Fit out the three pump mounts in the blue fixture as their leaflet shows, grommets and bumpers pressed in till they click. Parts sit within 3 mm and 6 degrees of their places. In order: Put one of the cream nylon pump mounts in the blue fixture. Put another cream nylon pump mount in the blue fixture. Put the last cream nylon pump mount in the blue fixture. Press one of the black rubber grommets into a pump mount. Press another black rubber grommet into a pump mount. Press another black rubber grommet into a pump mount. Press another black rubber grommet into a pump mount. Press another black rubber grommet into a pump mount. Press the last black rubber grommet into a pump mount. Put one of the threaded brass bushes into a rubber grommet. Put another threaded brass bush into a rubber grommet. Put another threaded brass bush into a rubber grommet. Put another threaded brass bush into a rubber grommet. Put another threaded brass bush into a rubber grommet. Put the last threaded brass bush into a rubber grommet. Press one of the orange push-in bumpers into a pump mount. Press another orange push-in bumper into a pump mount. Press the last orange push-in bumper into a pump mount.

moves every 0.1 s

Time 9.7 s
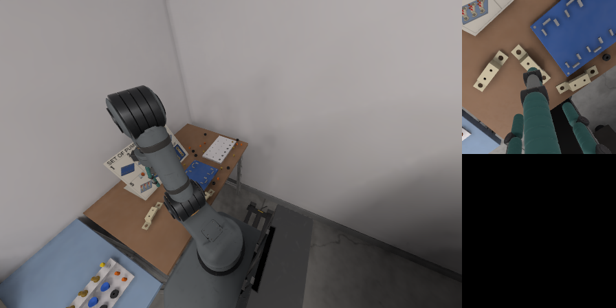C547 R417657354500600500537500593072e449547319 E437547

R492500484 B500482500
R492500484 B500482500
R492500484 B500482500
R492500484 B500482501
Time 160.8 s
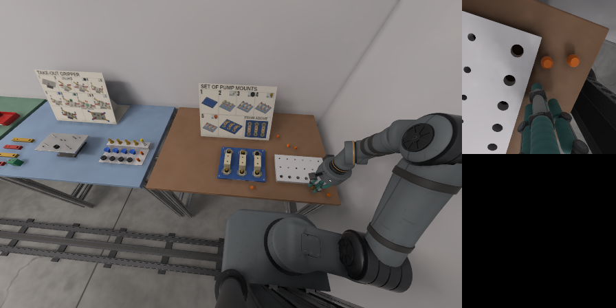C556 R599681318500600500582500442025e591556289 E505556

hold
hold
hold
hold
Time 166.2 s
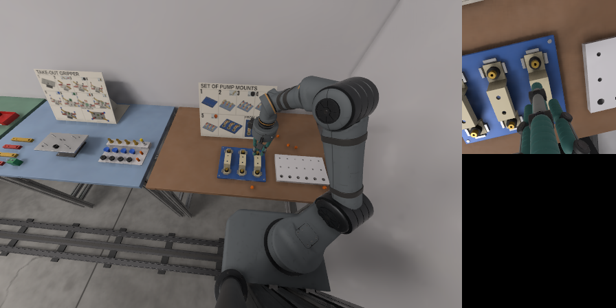C556 R532663355500600501591500542027e556555314 E505556

R489516447
R488518448
R488518449
R489518449
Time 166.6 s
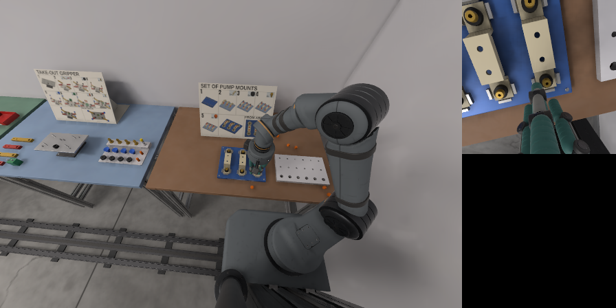C556 R527671333501600501591499542027e553553303 E505556

R490517452e491502479
R492514465
R495510478
R498505491
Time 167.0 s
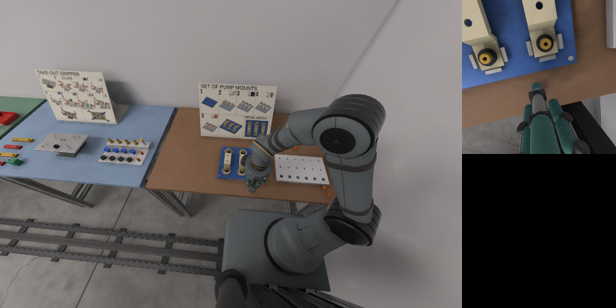C556 R524676320501600501591499542027e549554297 E505556

R499502498
hold
hold
R500505500
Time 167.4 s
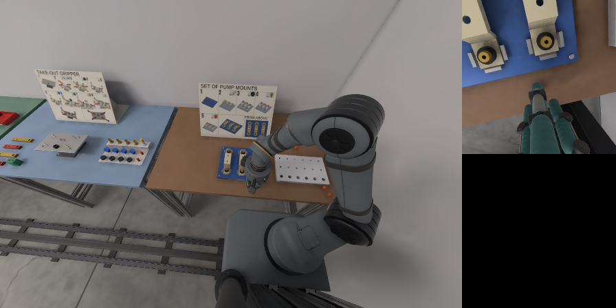C556 R524676319500600500591500542027e549554296 E505556

R501511501
R501513501
R500511500
R500507500
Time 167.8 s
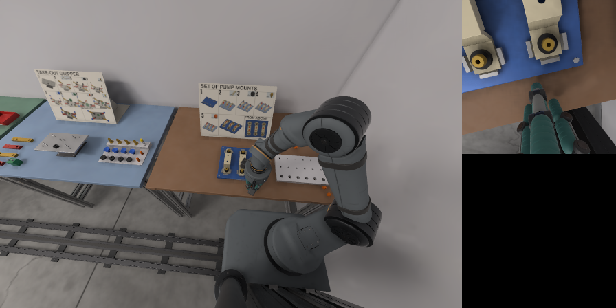C556 R524681319500600500591500542027e547556299 E505556

hold
R500500500
hold
R500500500500500500473
hold
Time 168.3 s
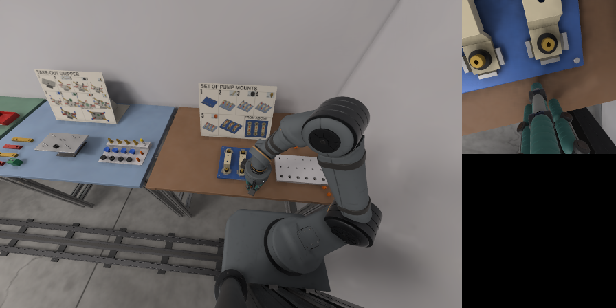C556 R524682319500600500591500542026e547557299 E505556

hold
hold
hold
hold
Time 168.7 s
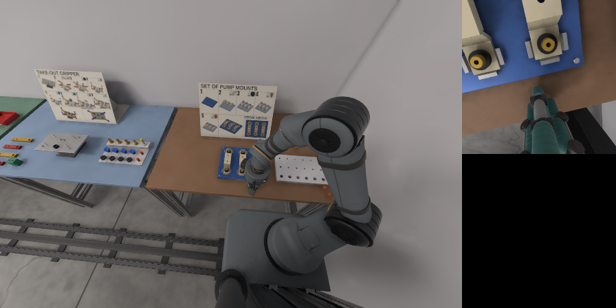C556 R524682319500600500591500542015e547557299 E505556

hold
hold
hold
hold
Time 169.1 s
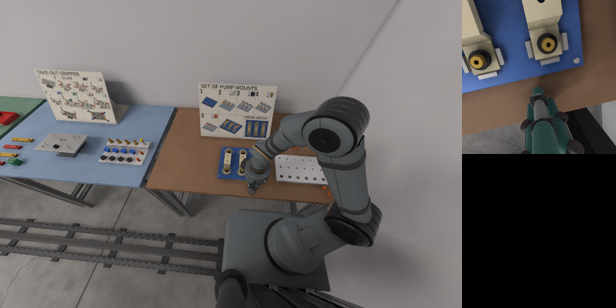C556 R524682319500600500591500542014e546557299 E505556

R500493500
R498485502
R492478511
R484477522
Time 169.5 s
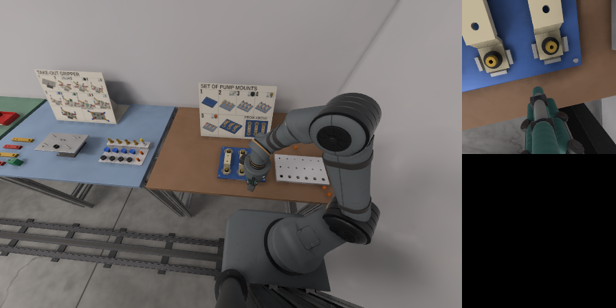C556 R523676321500600500591500542014e549554298 E505556

R477483532
R472490539
R470493542
R470494542
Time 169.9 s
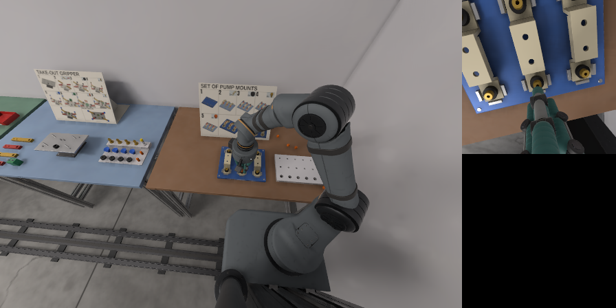C556 R510670339500600499591500542014e543556307 E505556

R470494541
R470494541
R471494540
R474496536
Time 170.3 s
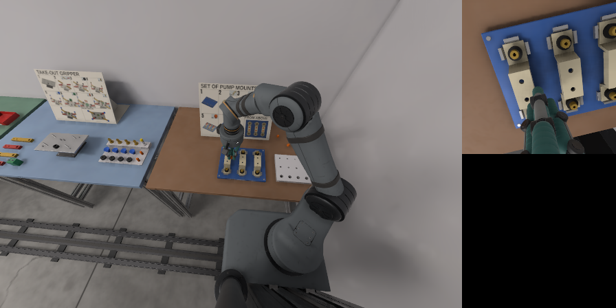C556 R499668354500600499591500542014e534562319 E505556

R483502524
R491508512
R497507503
hold
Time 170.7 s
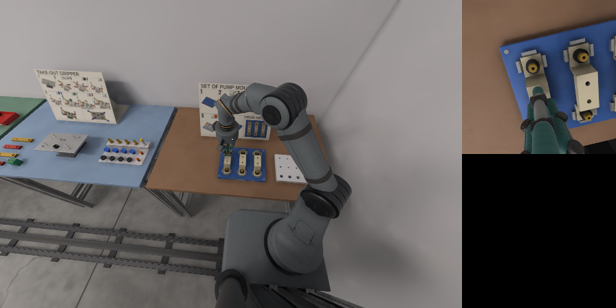C556 R494670361500600500591500542014e529565325 E505556

hold
hold
R500502500
R500505500
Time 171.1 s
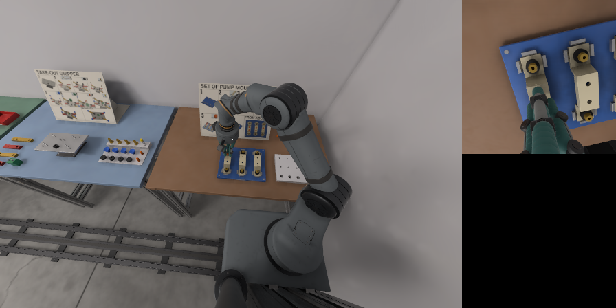C556 R494670361500600500591500542014e530565324 E505556

R500506500
R500505500
hold
hold
hold
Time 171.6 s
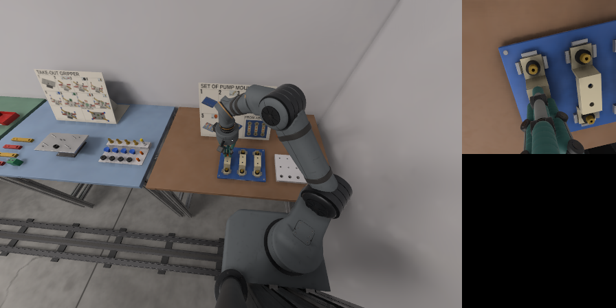C556 R494672361500600500591500542015e529566325 E505556

R500504500
R500508500
R500510500
R501511500
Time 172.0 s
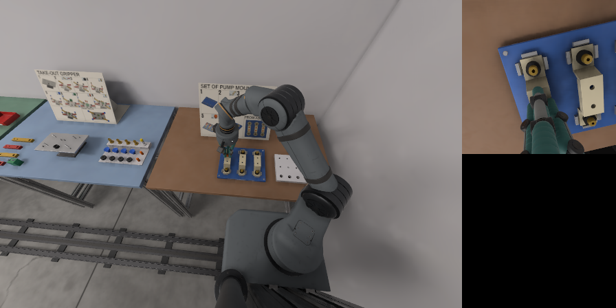C556 R494673362500600500591500542015e529567326 E505556

R500512500
hold
R500508500
R500504500
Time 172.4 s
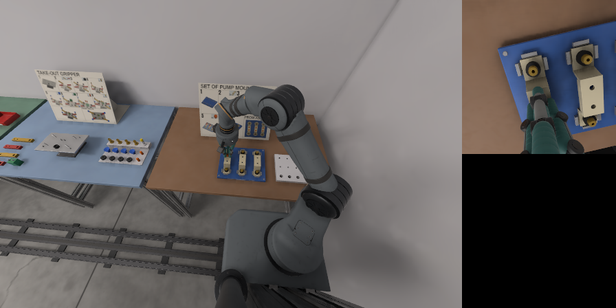C556 R494673361500600501591500542014e529567326 E505556

R500501500
R500498500e503502498
R500497500
hold
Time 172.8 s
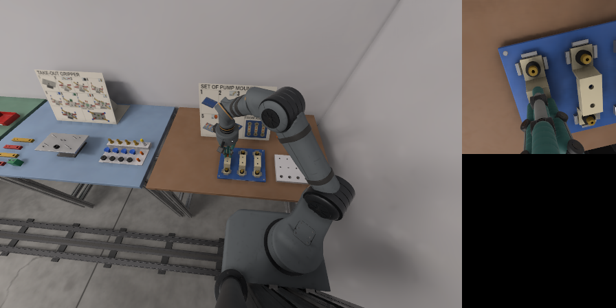C556 R494673361500600500591500542014e529568325 E505556

hold
hold
R500501500
R500502500500500500510
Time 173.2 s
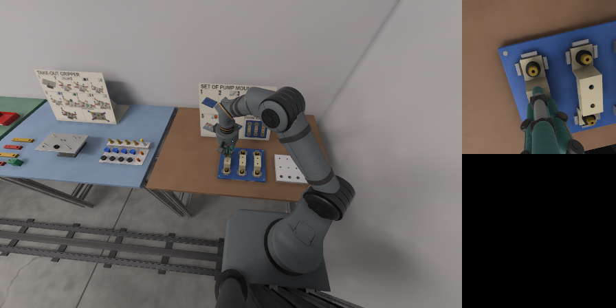C556 R494673361500600500591500542015e529568325 E505556

R500502500500500500508
hold
hold
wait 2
R500491500
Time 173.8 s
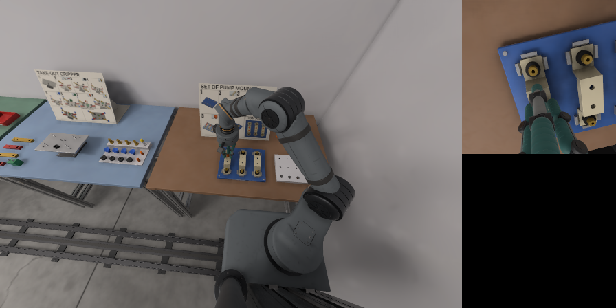C556 R494674361500600500591500542023e529568325 E505556

R503483501500500500505
R516482508500498500500
R531487516500496500500
R543496523500494500500
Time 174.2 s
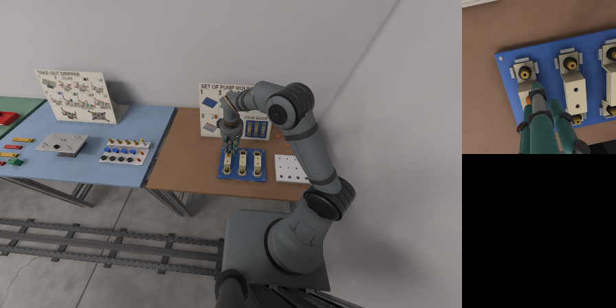C556 R501667365500600500590500545028e535565325 E505556

R548504526499494500500
R550508527500494500500
R550508527500493500500
R550508527500493499500
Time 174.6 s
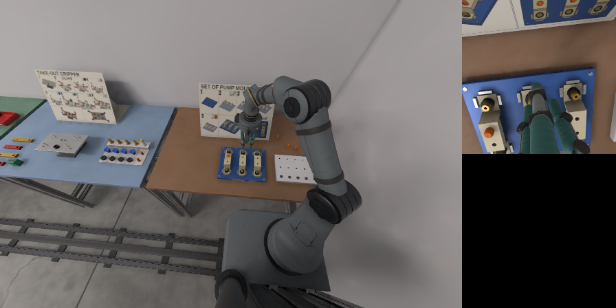C556 R522669376499600500585501553028e546566330 E505556

R550507527500494499500
R549508527501494499500
R549507527501494500500
R550507527501494500500
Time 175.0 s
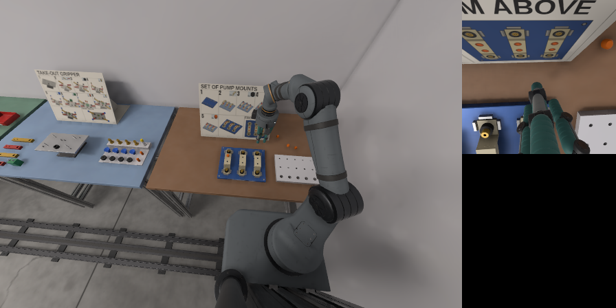C556 R543673387500600499579501561028e557570337 E505556

R550507527501494499500e525517515
R548508526501493499500
R545507525501494499500
R536506519500496499500
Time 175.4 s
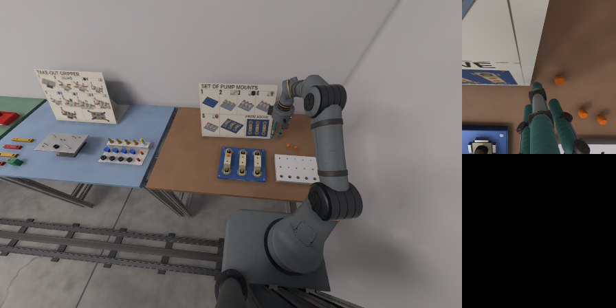C556 R564675398499600500573501568028e567577345 E505556

R523504513500497499500
R510501506
R503500502
hold
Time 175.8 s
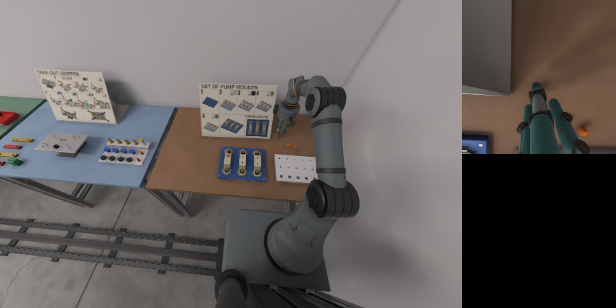C556 R570676401500600499571501570028e570580347 E505556

hold
R500506500
R500511500
R500513500
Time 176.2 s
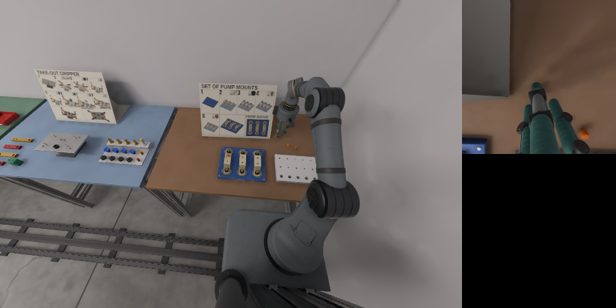C556 R570679402500600499571500570028e570581348 E505556

R500512501
R500508500
hold
hold
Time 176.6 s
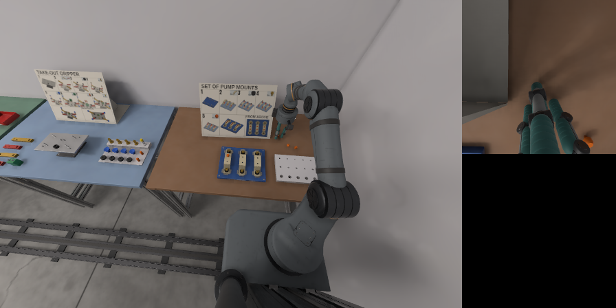C556 R570682402500600500571500570028e570583348 E505556

R500499500500500500473
hold
hold
hold
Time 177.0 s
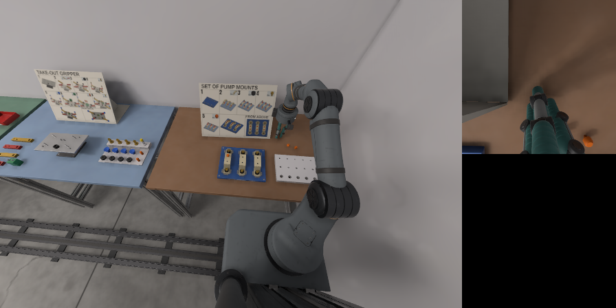C556 R570682402500600500571500570015e570583348 E505556

hold
hold
hold
hold
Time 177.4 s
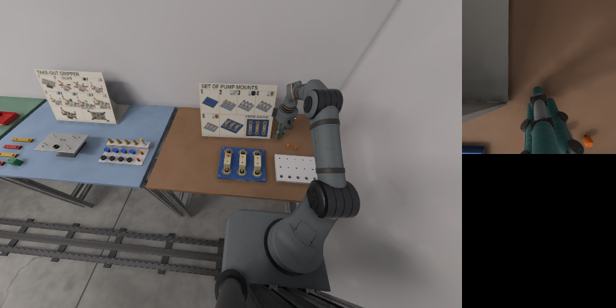C556 R570682402500600500571500570014e570583348 E505556

hold
hold
R500492500
R497483498
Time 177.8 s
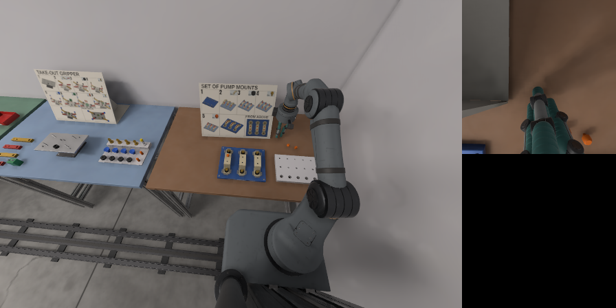C556 R570681401500600500571500570014e570582348 E505556

R486478489500502500500
R472479478500505500500
R462484471500507500500
R457491467499508500500
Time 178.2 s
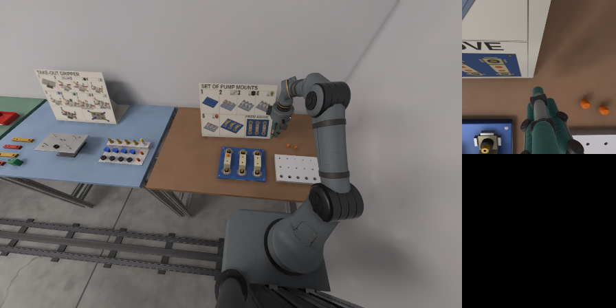C556 R558672392501600501576499564014e565572341 E505556

R456495466499508501500
R456495466499508501500e481486478
R456495466499508501500e481489479
R456495466499508501500e480489481
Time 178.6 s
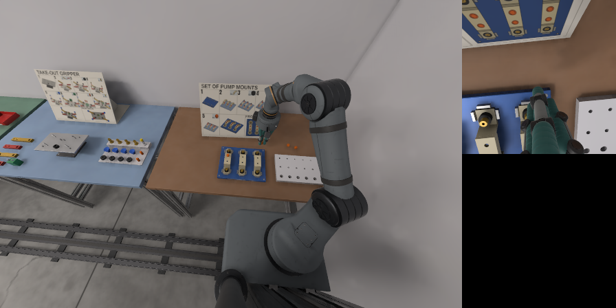C556 R539670378500600501584499555014e557565331 E505556

R456495466499507501500e480489481
R456495466499507500500e479491481
R457495467499508500500e479493483
R460496469499507501500e482496485
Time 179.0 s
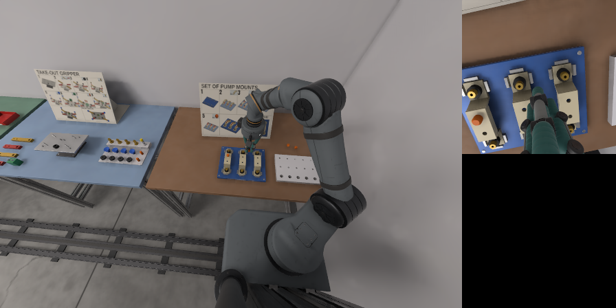C556 R520667363500600501589499545014e548561322 E505556

R472503479499505501500e486499492
R486509489e492504499
R495508497e496503501
hold
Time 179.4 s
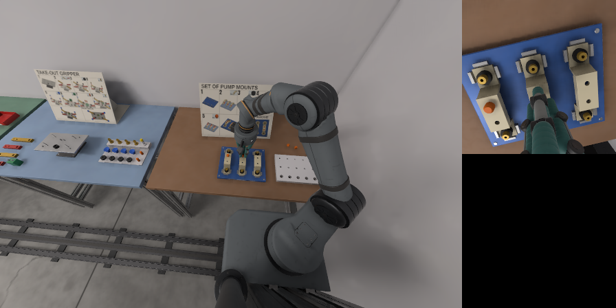C556 R514670359500600500591500542014e543562320 E505556

hold
hold
R500501500
R500503499
R500504499
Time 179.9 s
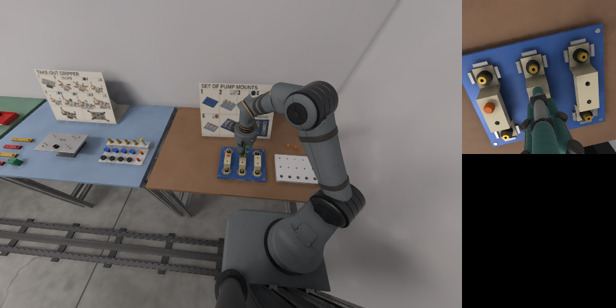C556 R514670359500600500591500542014e543562320 E505556

R500504500
hold
hold
hold
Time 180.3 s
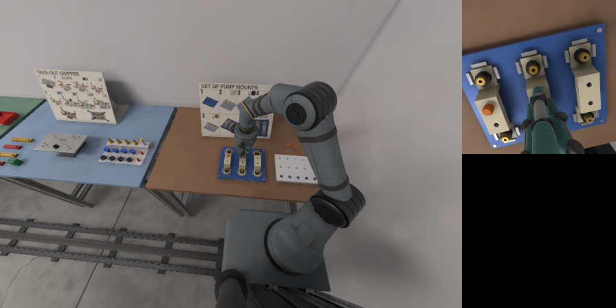C556 R514671359500600500591500542014e543562320 E505556

R500504500
R500508500
R500510500
R500510500
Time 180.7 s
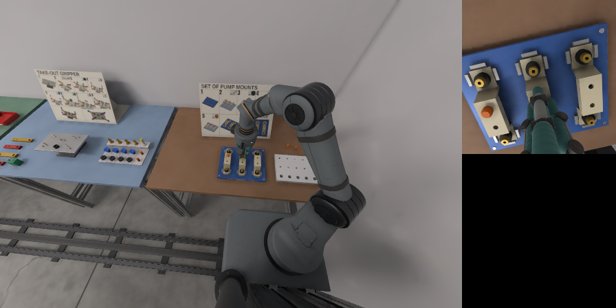C556 R514673359499600500591500542014e542563321 E505556

R500511500
R500510500
R500507500
R500503500
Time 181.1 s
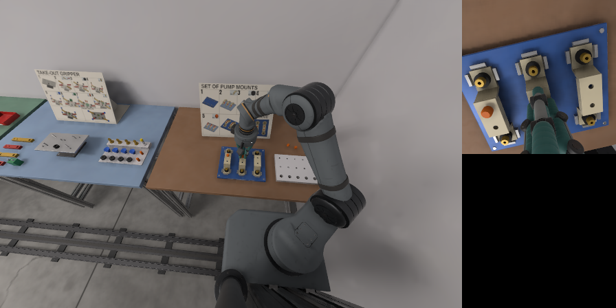C556 R514673359499600500591500542014e542563322 E505556

R500500499
R500497499
R500496499
hold
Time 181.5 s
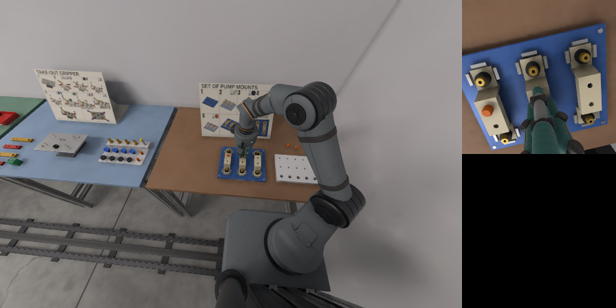C556 R514672359500600501591500542014e543562320 E505556

hold
hold
R500501500
R500502500500500500510
R500502500500500500508
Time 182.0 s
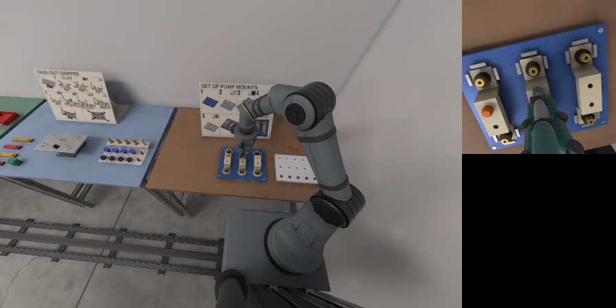C556 R514672359500600500591500542016e543562321 E505556

hold
hold
R500500500
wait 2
R501492500
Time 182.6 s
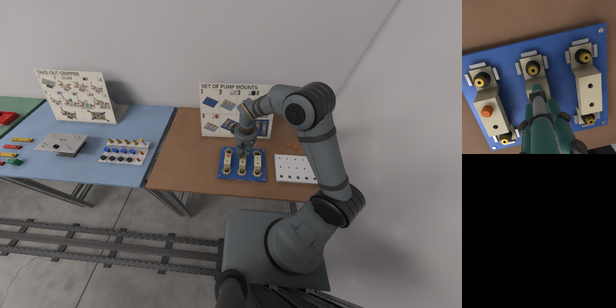C556 R514672359500600500591500542022e543562321 E505556

R504485501500500500505
R520488507
R537497514
R548504519
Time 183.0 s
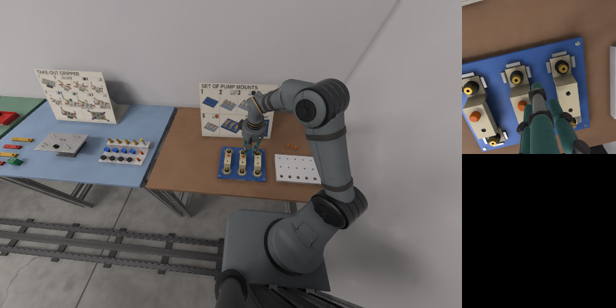C556 R523668362500600500591500542028e548560320 E505556

R551506520
R551507519
R551506519
R551507520
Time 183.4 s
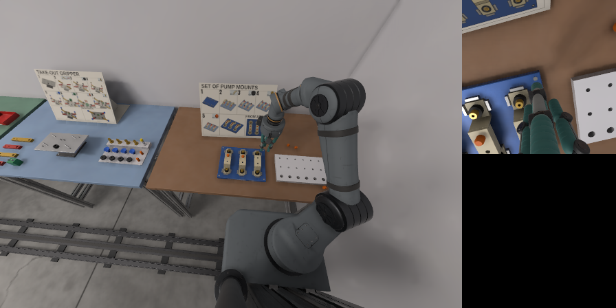C556 R547671371499600500591501542028e560562325 E505556

R551507520
R551507520e527512510
R551507519e527514510
R551507518
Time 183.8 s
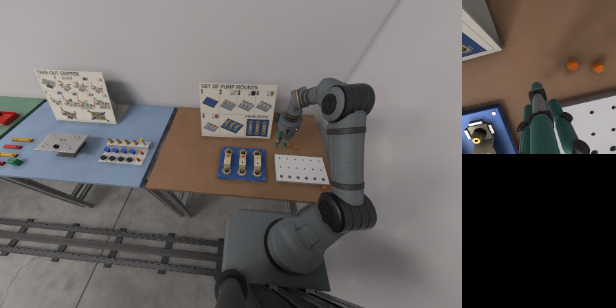C556 R566674378499600500591501542027e571567330 E505556

R547506517
R535504514
R522503509
R510501504
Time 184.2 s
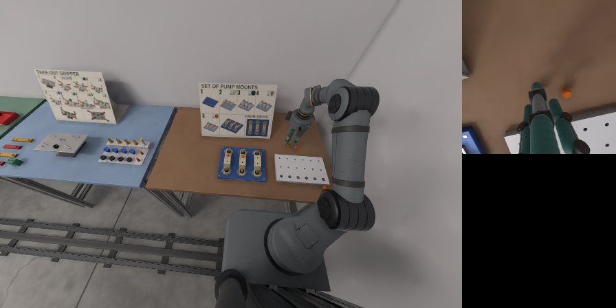C556 R582676384499600500591501542028e579571334 E505556

R503500501
hold
R500500500500500499500
hold
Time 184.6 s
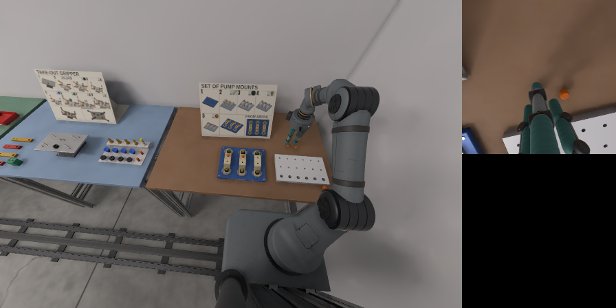C556 R583676384500600500591500542027e580571334 E505556

hold
R499506500
R499511500
R500514500
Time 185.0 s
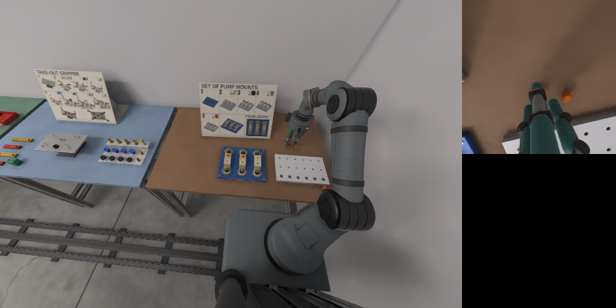C556 R582679384500600500591500542027e579572335 E505556

R500512500
R500507500
hold
hold
R500500500
